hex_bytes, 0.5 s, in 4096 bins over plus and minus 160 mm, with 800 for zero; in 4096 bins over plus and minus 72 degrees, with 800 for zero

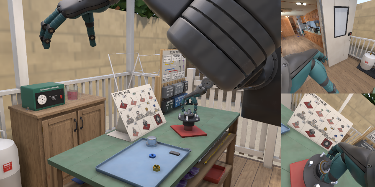R 312 411 1414, 0 100 0, -81 0 59, 61, tips 15 9 124, 24 84 125, 6 85 125, -10 40 65. L -174 -3 593, -28 88 39, 85 5 52, 96, tips 15 12 123, 21 -106 124, 4 -106 125, -13 -107 122. Base. Camera 1421, 0 21 98, 100 -2 0

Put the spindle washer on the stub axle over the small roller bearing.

AD669876A8048037D65D98008008008008008008008008008007FF80E800800800800800800000800800800800800800800800800800800800800800800
